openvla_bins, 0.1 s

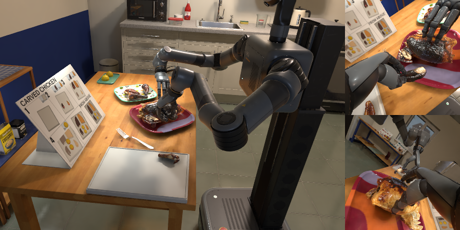R -38 -92 1333, 0 100 10, 13 10 -99, 84, tips 17 0 125, 28 97 126, 6 105 124, -18 102 121. L -7 0 1150, 27 76 59, 95 -10 -31, 5, tips 16 -43 122, 25 -63 124, 6 -66 123, -14 -62 121. Base. Camera 1411, 5 -88 -48

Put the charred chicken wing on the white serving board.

125 127 127 120 122 121 246 128 123 127 128 129 127 128 128 128 128 127 128 121 134 114 124 141 130 0 128 126 126 128 130 127 128 129 128 128 128 128 128 128 128
